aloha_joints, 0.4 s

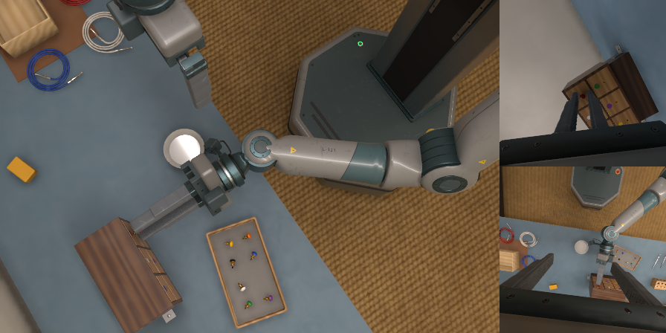R joints 104 23 -91 96 -77 93 -107, 600 -64 1203, 0 0 -100, 0 100 0, 128. L joints 24 6 -44 78 -68 -40 154, 791 53 934, 100 -1 0, 0 41 -91, 20. Torso joints 827. Camera 672 226 1803, -12 -18 -98, -83 56 0
[0.416, 0.111, -0.762, 1.354, -1.191, -0.697, 2.689, 0.16, 1.808, 0.399, -1.585, 1.670, -1.348, 1.627, -1.865, 1.00, 0.827]

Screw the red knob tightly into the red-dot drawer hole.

[0.440, 0.134, -0.816, 1.354, -1.160, -0.737, 2.397, 0.00, 1.808, 0.399, -1.585, 1.671, -1.348, 1.627, -1.865, 1.00, 0.827]
